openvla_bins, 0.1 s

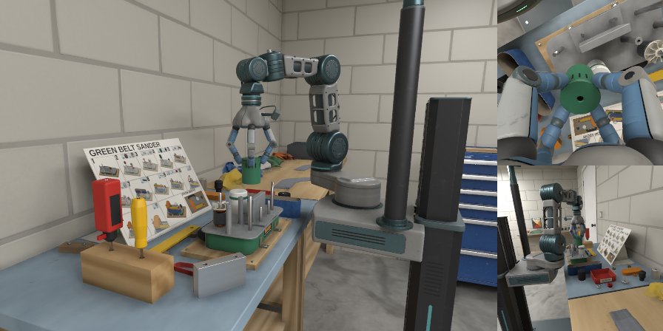R 7 -20 987, 0 99 17, -100 0 0, 50, tips 0 -35 157, 35 0 157, 0 34 157, -34 0 157. Base. Camera 370, 1 -99 -17

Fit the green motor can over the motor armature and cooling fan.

118 127 110 128 128 127 56 128 128 128 128 128 128 128 128 128 128 128 128 128 128 128
